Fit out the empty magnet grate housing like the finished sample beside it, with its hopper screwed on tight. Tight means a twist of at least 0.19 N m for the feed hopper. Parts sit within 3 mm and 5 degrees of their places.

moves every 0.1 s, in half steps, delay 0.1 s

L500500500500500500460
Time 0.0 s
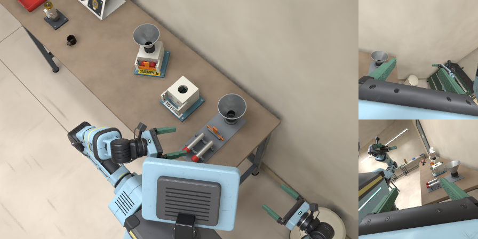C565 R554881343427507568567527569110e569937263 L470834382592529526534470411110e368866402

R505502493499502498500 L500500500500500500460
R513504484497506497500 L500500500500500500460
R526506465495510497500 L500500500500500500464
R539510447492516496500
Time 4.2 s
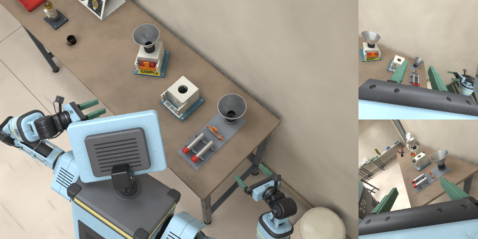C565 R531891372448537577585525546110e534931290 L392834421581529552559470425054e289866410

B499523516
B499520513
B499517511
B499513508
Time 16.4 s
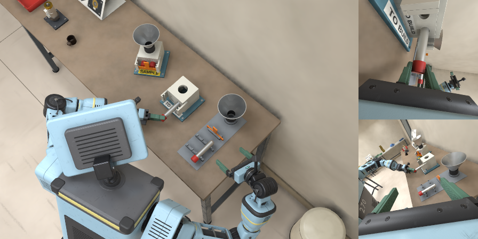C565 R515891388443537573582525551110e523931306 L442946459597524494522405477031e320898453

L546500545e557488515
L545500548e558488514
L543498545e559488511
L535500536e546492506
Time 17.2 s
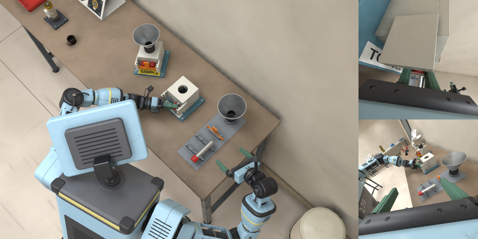C565 R515891387443537573582525551110e523931306 L457946474597523494521405477031e341893457

L510500512e513500500
Le508502501
hold
hold
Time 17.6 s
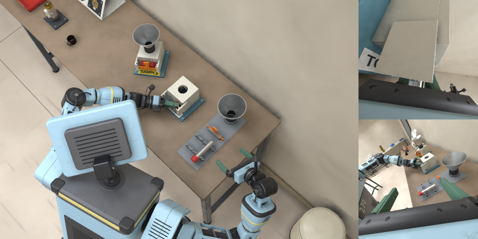C565 R515891387443537573582525551110e523931306 L458946475597523494521405477031e343893457

L500500500
hold
hold
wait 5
L500500500502500499514
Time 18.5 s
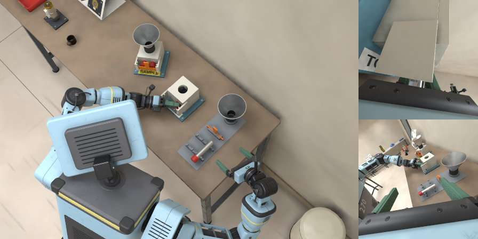C565 R515891387443537573582525551110e523931306 L458946475597523494521405477031e343893458

L500500500500500500500
hold
hold
hold
L495500497
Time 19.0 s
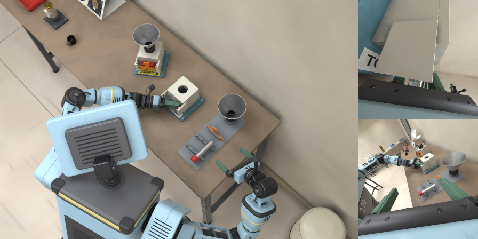C565 R515891387443537573582525551110e523931306 L458946475597523494521405477045e343893458

L485500494
L467498486
L451494476500500500509
L454494460504500505500
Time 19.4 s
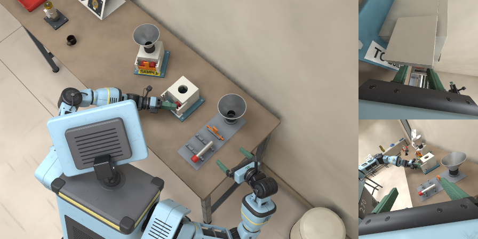C565 R515891388443537573582525551110e523931306 L453946473597523494522405477045e339893457

L468494446512500511500
L493496435517500517500
L517500433522502523500
L529502432526502525500e506550492
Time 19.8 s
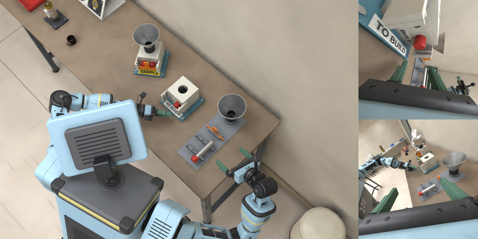C565 R515891387443537573582525551110e523931306 L449945461594534497531410468054e327895455

L532500432526500525500
L530498436526498525500
L531498437526500525500
L533498436526500525500e575498508
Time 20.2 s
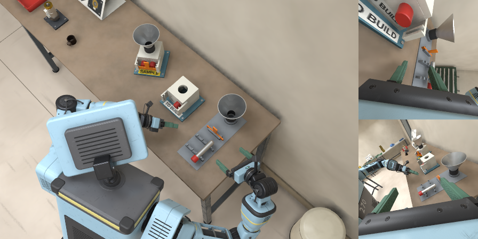C565 R515891387443537573582525551110e523931306 L455945446586551505547426452054e332904454

L533498436525500526500e587486508
L530500436525500526500e595484501
L528498437527498527500e601480496
L528498437527498527500e610476489
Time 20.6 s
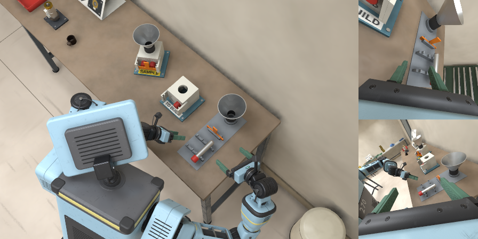C565 R515891388443537573582525551110e523931306 L463945432574565516560447440054e350903456

L530498436526500525500e614474480
L530498436526500525500e615472469
L528496437526500528500e616470458
L528494437525500526500e611470449
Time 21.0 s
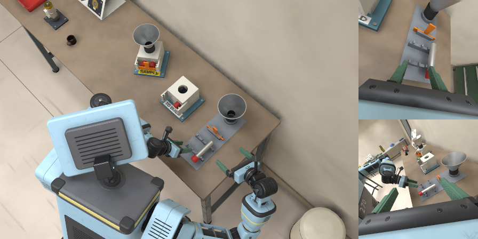C565 R515890388443537573582525551110e523931306 L469944418561573531568473432054e375897451

L527496439525500524500e603476440
L523496450522500520500e583478444
L516498463514500514500
L507498481508500509500
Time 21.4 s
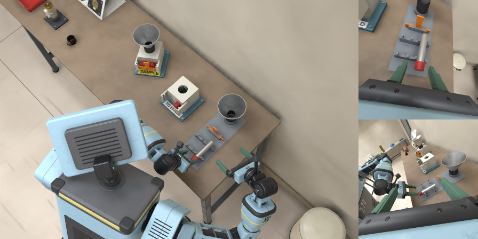C565 R515891387443537573582525551110e523931306 L475943405548576543570497429054e396891439

L503498495
hold
hold
hold
L503512503
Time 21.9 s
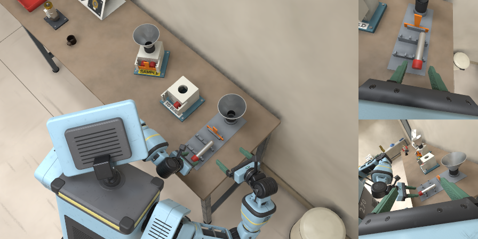C565 R515891388443537573582525551110e523931306 L476943404545577545570500429054e400891436

L505524506
L511538509500498500500
L513548513
L511544509
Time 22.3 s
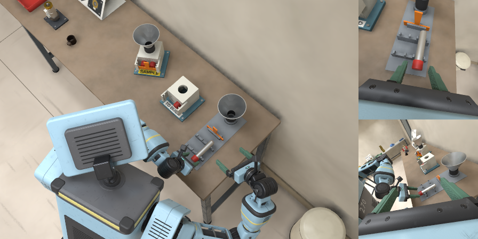C565 R515891387443537573582525551110e523931306 L477948405545577545571500429054e400893436

L508530506
L503514503499500498500
L500504500
L500500500
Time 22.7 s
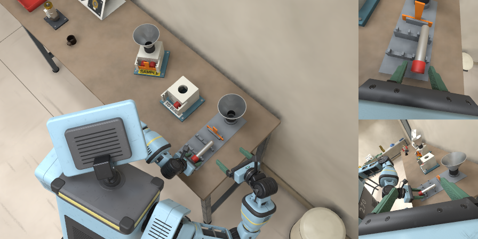C565 R515891387443537573582525551110e523931306 L479955407545577545571500430054e400897435

L500500500500500500460
L500500500500500500460
L500500500500500500460
L500500500500500500466
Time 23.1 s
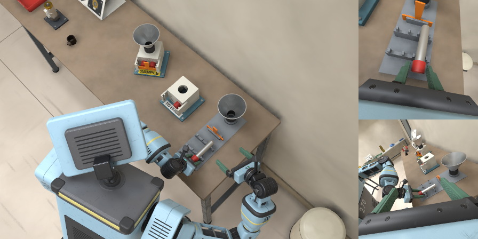C565 R515891387443537573582525551110e523931306 L478955407545577545571499430034e400897435

hold
hold
L500492500
L500482500
L501466502
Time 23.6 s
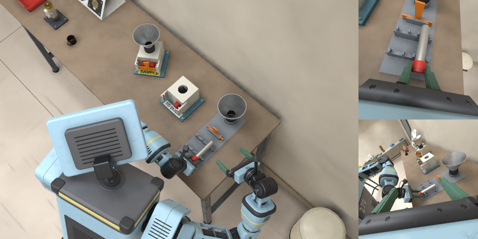C565 R515891388443537573582525551110e523931306 L478954407545577545571499430031e400897435

L497458503503500500500
L480450514509500505500e496460511
L462450529516500510500e488452517
L442468546523500518500e480458522
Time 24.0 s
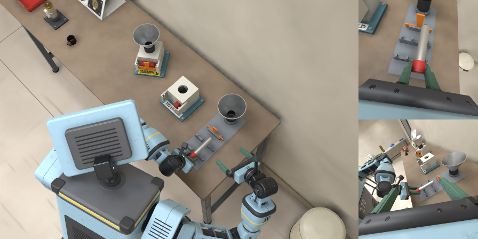C565 R515891387443537573582525551110e523931306 L476945409543577548571504430031e400892437

L428488557525500524500e474466525
L420498564527500527500e472470523
L420500564530500527500e474470519
L421498561530500527500e481454511
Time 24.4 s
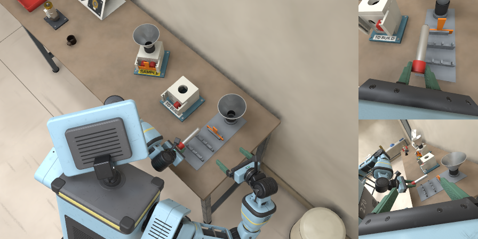C565 R515891388443537573582525551110e523931306 L460943421529574561567530432031e394884442

L421498561530500527500e484444508
L419498562530500527500e487438503
L419498562527498527500e489442499
L421494561529498525500e489458499
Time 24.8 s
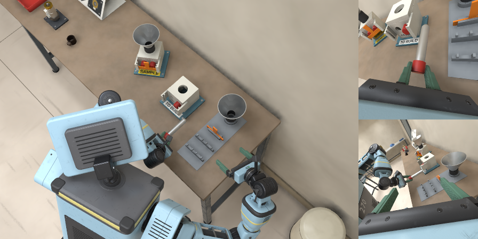C565 R515891388443537573582525551110e523931306 L442943434515563576558556441031e390873444

L421496561530500527500e487476503
L422494560530500527500e484484508
L428494560529500525500e485488507
L449500561529500525500e498496501
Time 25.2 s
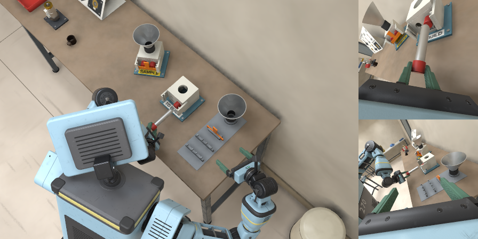C565 R515891388443537573582525551110e523931306 L425942447503548588544578455031e387867445

L476506559526500525500e515506490
L505512553525500524500
L526512546523500518500
L528516531516500513500
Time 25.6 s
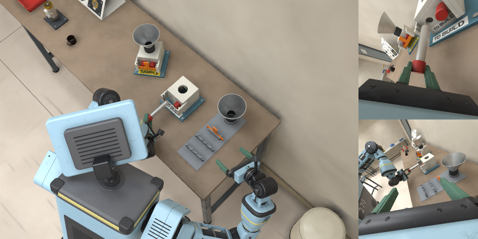C565 R515890388443537573582525551110e522931306 L422944460496531595528592471031e389867443

L521506519509500508500
L512502508
L504500502
hold
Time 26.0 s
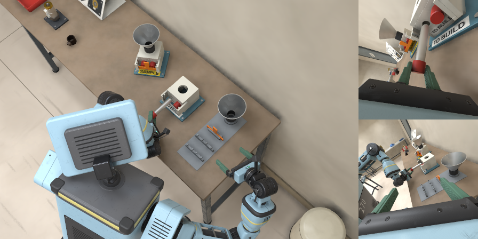C565 R515891388443537573582525551110e522931306 L426946464494526596523594476031e393870441

L499498498503500497500
hold
hold
hold
L504502507503500497500
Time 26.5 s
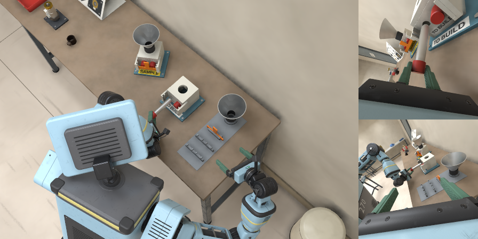C565 R515891388443537573582525551110e522931306 L426946464494525597524594477031e393871441

L507504515
L513502518
L517500517
L524498522
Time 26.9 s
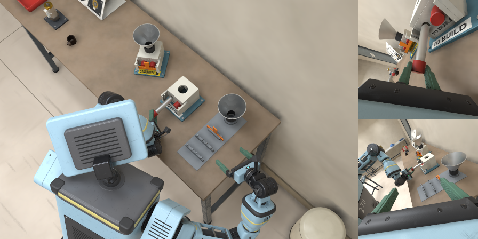C565 R515891388443537573582525551110e522931306 L427947467494525597524594477031e393872441

L530498530
L539498538
L544498544
L548498546
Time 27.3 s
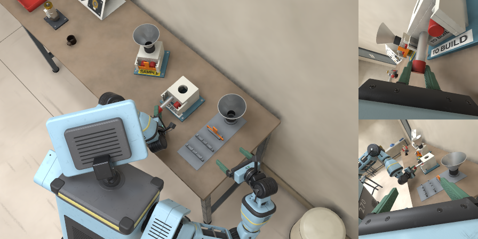C565 R515891387443537573582525551110e522931306 L434947473494525597524594477031e394872441

L547498544e501526504
L537498535e499528506
L523498525503500497500
L518498519
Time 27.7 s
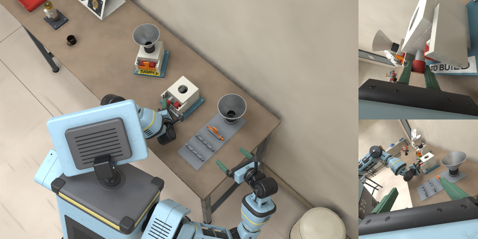C565 R515891388443537573582525551110e523931306 L443946482494524597524594478031e395877441

L514498514
L512498511
L511498509e497512503
L505498506
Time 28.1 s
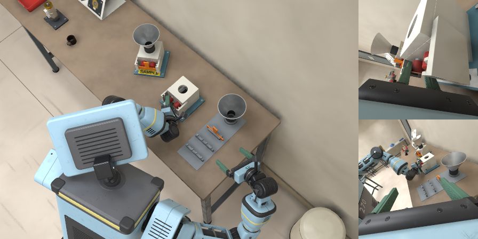C565 R515891388443537573582525551110e523931306 L446946486494524597525594478031e396878440

hold
hold
L503500503500500500514
hold
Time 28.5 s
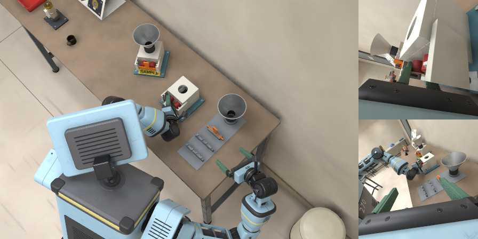C565 R515891387443537573582525551110e523931306 L447946486494524597524594478031e395880441

hold
hold
L499502498
L494502490
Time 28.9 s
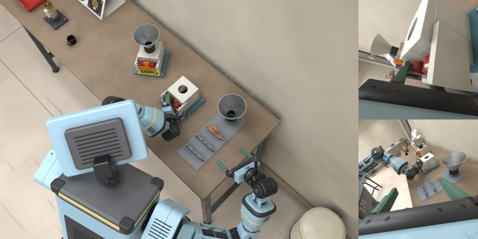C565 R515891387443537573582525551110e523931306 L447946487494524597525594478045e396880441

L486498477
L479496460
L475494445499500498500
L484494438492498494500
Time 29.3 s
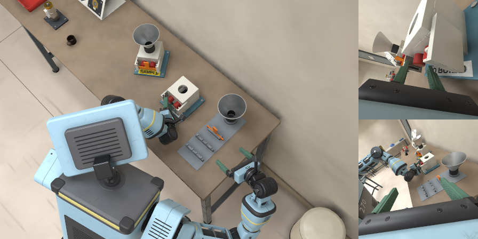C565 R515891387443537573582525551110e523931306 L444946480495525597525594477045e395878441

L500496438485498489500
L521498444479498484500
L536500449473496481500
L544500453471496480500
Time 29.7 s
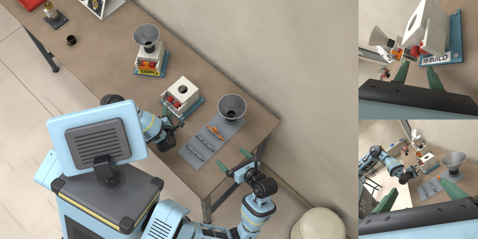C565 R515891387443537573582525551110e523931306 L446945467497537593534588466045e394876441

L548500455469496479500
L549498456471498478500
L552498459471498478500
L554496462472498479500
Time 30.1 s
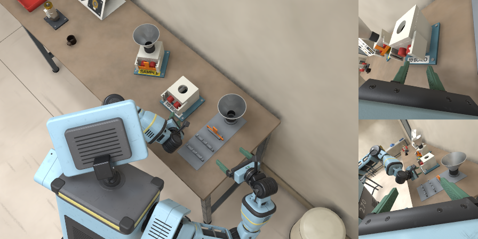C565 R515891387443537573582525551110e523931306 L456945457502557582548571449045e394876441

L557496463472498479509
L559498464471498478500
L560496466471498478500e510508494
L561496467472498479500e511506491
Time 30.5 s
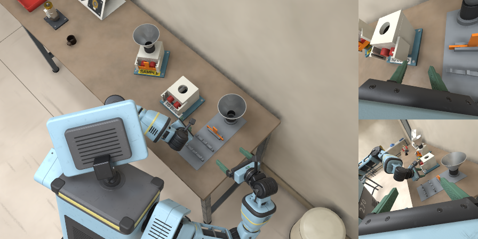C565 R515891387443537573582525551110e523931306 L469944449512572568560550437054e396879440

L564494467472498479500
L568494469471496478500
L567496470471496478500
L568494472474498478500
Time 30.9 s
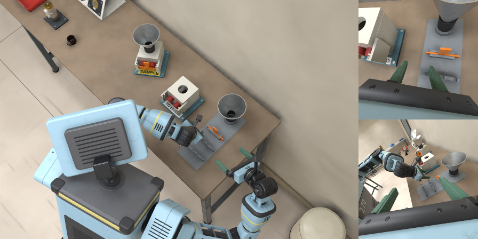C565 R515891387443537573582525551110e523931306 L483943442523583551568524431054e399881438

L566492473474500478500
L552494478479500484500
L533496486485498489500
L516500494
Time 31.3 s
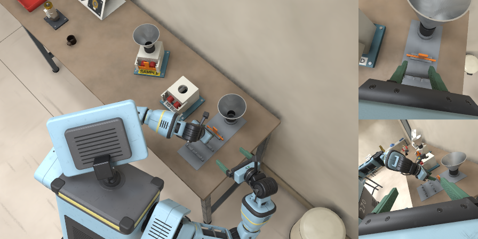C565 R515891387443537573582525551110e523931306 L496941437534587537571503429054e403885434

hold
L500498500
hold
hold
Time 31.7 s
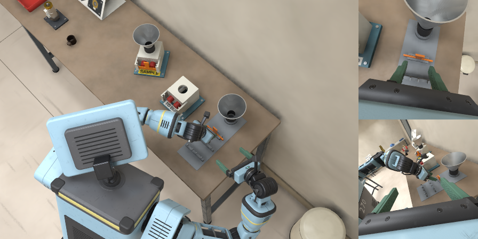C565 R515891387443537573582525551110e523931306 L497941437535587536571500429054e403886434

L500500500
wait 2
L508508506
L516518513
L524530522499500498500
L529536528
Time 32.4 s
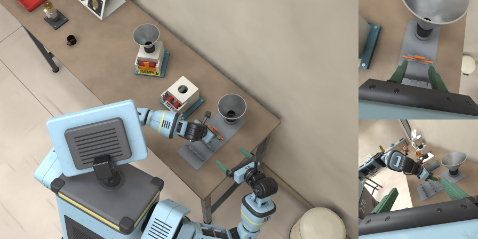C565 R515891387443537573582525551110e523931306 L499943438535587536571500429054e405887432

L526532525
L518522516
L509510508
hold
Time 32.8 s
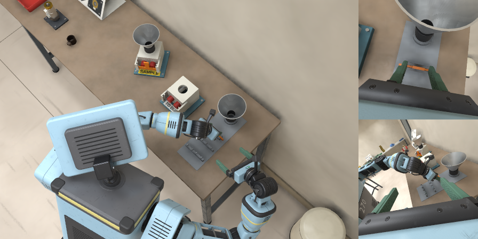C565 R515891388443537573582525551110e523931306 L504950443535587535571500429054e408892428

hold
L500500500500500500470
hold
L500500500
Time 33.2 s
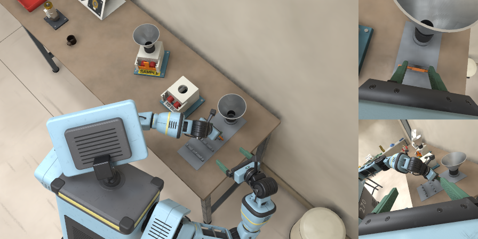C565 R515891387443537573582525551110e523931306 L504950444536587535571500429046e409892427

hold
L500500500500500500495
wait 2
L500490500
L500474500
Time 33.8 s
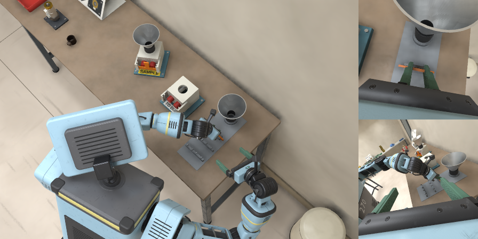C565 R515891387443537573582525551110e523931306 L504950444536587535571500429027e409892427

L498448501
L497428503
L492414506
L482410513
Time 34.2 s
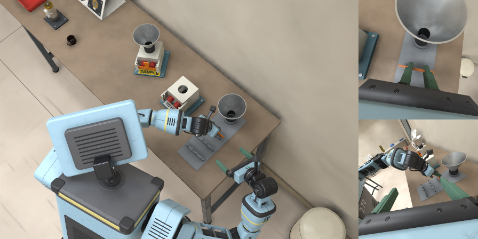C565 R515891387443537573582525551110e523931306 L504940444536586535571500429027e408886429

L461418525
L444434536497500500500
L429456546496500498500
L420476551
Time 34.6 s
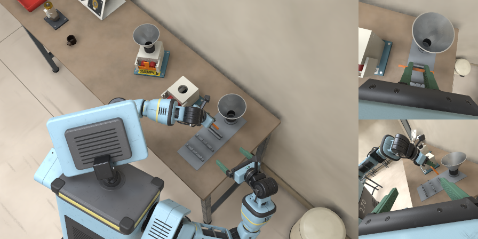C565 R515891387443537573582525551110e523931306 L496922449536587535571499429027e400877437

L417492554497500497500
L416500555
L416502555497500500500e411500543
L417502554497500500500e410498536
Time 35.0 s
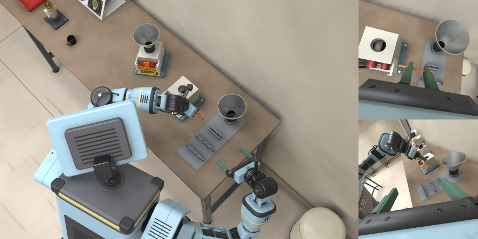C565 R515891387443537573582525551110e523931306 L478918460538586534571496429027e381876449

L417502554496500498500
L417500554
L425504550497500500500
L435510541499500498500
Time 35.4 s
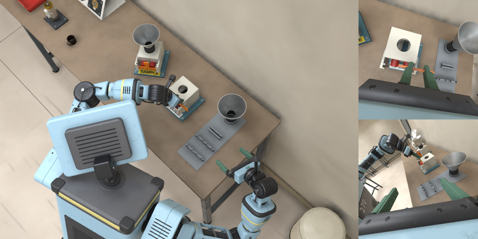C565 R515891387443537573582525551110e523931306 L460918472539586532570494429027e362877456

L459516526499500498500
L480518514
L495512504
L500504500
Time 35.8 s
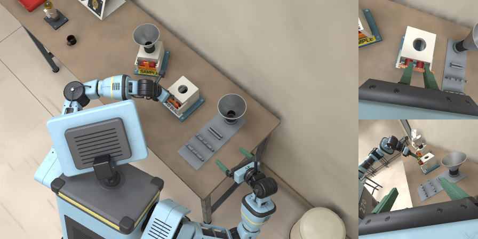C565 R515891387443537573582525551110e523931306 L450922478540586531570493429027e352879458

hold
hold
hold
L500508500
L500516500499500498500
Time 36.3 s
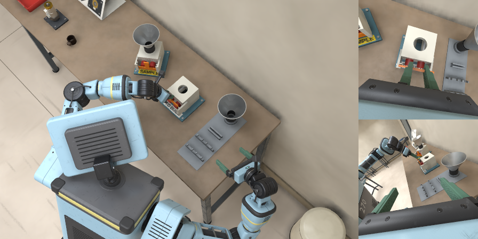C565 R515891387443537573582525551110e523931306 L450922478540586531570493429027e352880458

L498518501
L498514501
L498510501
L497510503
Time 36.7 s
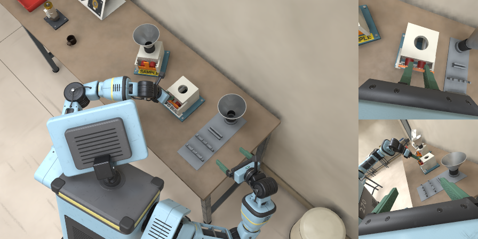C565 R515891388443537573582525551110e523931306 L450926478541586530570492429027e351882458

L497510503
L498512501
L502516499505498503500
L505522496509498508500
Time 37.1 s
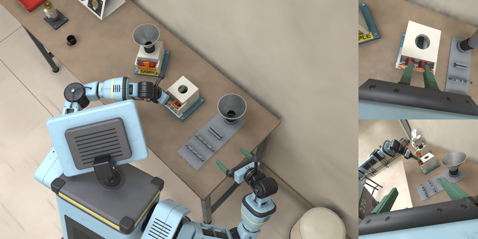C565 R515891387443537573582525551110e523931306 L450928479540586531570492429027e351883458

L505528496506500508500
L503530497504500505500
L500528500e504506499
L500524500e500504500
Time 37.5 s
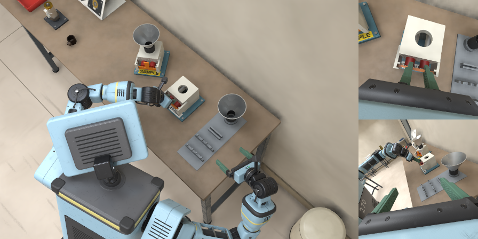C565 R515891388443537573582525551110e523931306 L450934478536587535571499430027e354885458

L502520499
L500516497
L500504500
hold
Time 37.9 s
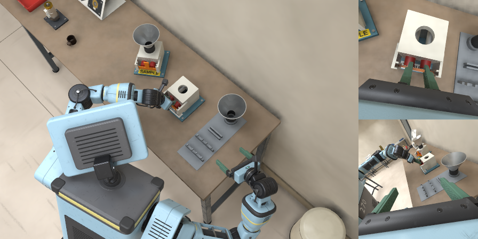C565 R515891387443537573582525551110e523931306 L450938478536586535571499430027e354886458

hold
L500504500499500498511
hold
hold
hold
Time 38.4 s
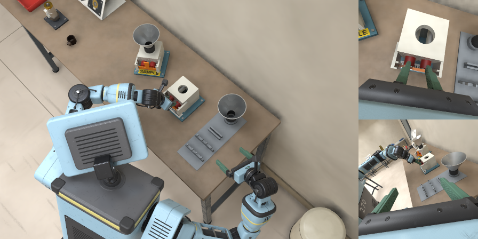C565 R515891387443537573582525551110e523931306 L450939478536586535571499430038e354886458

L499492498
L495480497
L494460492
L490440488498498501500
